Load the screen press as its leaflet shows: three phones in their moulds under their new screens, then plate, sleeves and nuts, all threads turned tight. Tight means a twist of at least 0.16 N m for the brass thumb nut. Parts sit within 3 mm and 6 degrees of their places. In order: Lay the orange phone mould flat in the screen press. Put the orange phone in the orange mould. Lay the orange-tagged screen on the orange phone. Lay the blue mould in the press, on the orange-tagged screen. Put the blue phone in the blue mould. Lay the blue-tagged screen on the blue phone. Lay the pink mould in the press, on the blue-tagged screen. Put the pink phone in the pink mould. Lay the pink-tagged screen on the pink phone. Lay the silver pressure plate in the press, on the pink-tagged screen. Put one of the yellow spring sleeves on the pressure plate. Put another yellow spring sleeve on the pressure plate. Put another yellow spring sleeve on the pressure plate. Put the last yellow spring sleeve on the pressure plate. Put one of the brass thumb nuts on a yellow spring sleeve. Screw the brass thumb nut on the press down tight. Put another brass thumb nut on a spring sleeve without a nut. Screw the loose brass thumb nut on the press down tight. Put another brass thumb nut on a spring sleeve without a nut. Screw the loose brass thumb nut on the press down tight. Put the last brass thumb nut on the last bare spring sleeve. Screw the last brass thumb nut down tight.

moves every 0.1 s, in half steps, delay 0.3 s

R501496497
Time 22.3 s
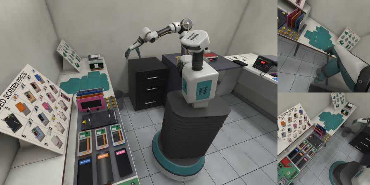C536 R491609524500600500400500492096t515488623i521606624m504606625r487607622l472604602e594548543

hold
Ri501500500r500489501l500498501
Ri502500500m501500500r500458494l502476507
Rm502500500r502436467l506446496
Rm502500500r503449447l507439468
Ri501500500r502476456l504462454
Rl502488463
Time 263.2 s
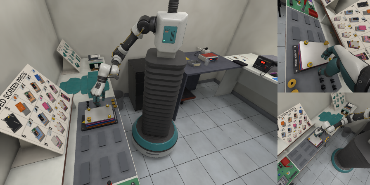C536 R440648425499600500458499409039t514520625i524573625m506574625r490541566l479539560e459603527

R530576574502532499500
R522562552502524499500
R513536527
R505516511
R503502501500502500500
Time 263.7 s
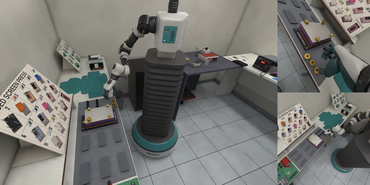C536 R450660452500600499431500428039t514520625i524573625m506574625r490540566l479539560e474603549

hold
hold
R501498497
hold
R501506497
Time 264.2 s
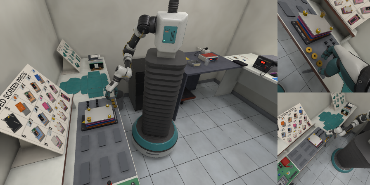C536 R452665456500600499427500432039t514520625i524573625m506574625r490540566l479539560e480605552

R500516496503498501500
R500522496
R502520495
R504518498
R502516499
R502512499
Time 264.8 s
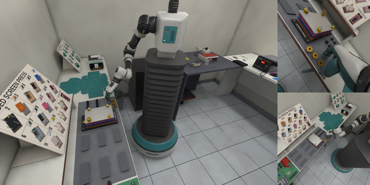C536 R451668455500600501427500431039t514520625i524573625m506574625r490540566l479539560e482606550

R501504497
hold
hold
Rt501508499i500494500m500493500
Rt501513499i500489500m500488500
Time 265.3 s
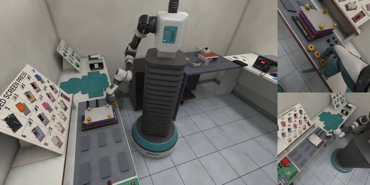C536 R452672455499600500427500431038t514520625i523573625m506573625r490540566l479539560e484608550

Rt500513500i500489500m500488500
Rt500501500i500499500m500500499
Rt501508498i500500499m500499498r500500499l500500499
Rt502515495i499496498m500494497r500500497l501500497
R501500497500500500500t502519494i499492498m500491497
R501494497i499493498r500500497l501501497
